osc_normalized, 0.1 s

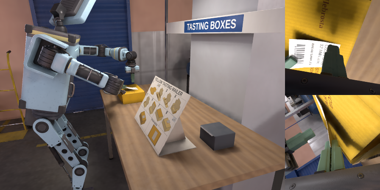R 444 191 911, 59 74 -32, -39 -8 -92, 0. L 524 256 939, 1 0 -100, 100 8 1, 0. Base. Camera 264 -1290 1326, 20 93 -31, 97 -23 -4

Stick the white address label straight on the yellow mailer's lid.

[-0.001, 0.000, -0.025, -0.005, 0.033, 0.006, 1.00, 0.002, -0.066, -0.034, 0.000, 0.000, 0.000, 0.99, 0.000, 0.000, 0.000]
